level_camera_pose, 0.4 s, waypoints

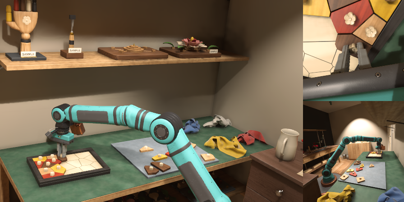R -374 850 1627, 1 100 0, -92 0 38, 17. Camera 896, 3 30 95, 99 -10 0
R406712657501600500408500538017

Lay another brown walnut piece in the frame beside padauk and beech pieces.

R406713657500600500408500538000
